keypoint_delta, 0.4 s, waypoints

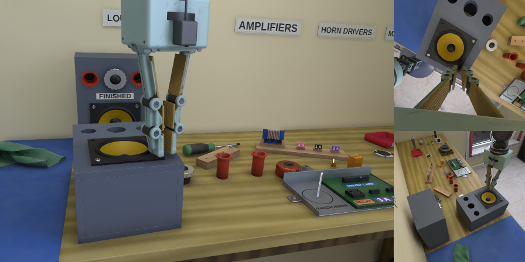R -50 205 565, 0 100 0, 76 0 65, 14. Camera 369, 2 31 95, 100 -5 0

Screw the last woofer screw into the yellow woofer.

R503460505500500499499500501
